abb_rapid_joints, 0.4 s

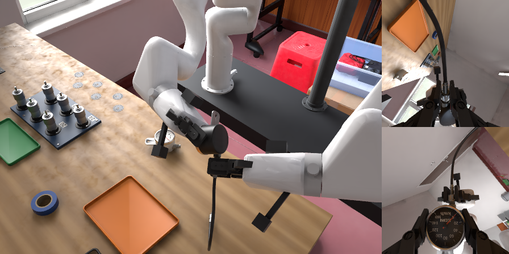R joints 54 13 -35 126 121 77 -7, 534 45 250, 22 97 7, -65 20 -73, 59. L joints 2 -5 7 137 108 54 -14, 550 104 227, 48 -85 -22, 53 8 85, 15. Camera 881 355 730, -51 -52 -69, -71 70 0
T_ROB_R: MoveAbsJ [53.8,12.7,-35.1,126.0,121.3,76.5,-6.7], vmax, fine, tool0;
T_ROB_R: g_MoveTo 58.5;
T_ROB_L: MoveAbsJ [1.9,-5.0,7.0,137.1,108.2,53.9,-13.6], vmax, fine, tool0;
T_ROB_L: g_MoveTo 14.6;

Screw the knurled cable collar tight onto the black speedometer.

T_ROB_R: MoveAbsJ [54.0,12.8,-30.6,133.8,141.4,80.7,-6.8], vmax, fine, tool0;
T_ROB_R: g_MoveTo 49.1;
T_ROB_L: MoveAbsJ [2.6,-1.9,6.9,145.1,133.6,67.7,-35.0], vmax, fine, tool0;
T_ROB_L: g_MoveTo 0.0;
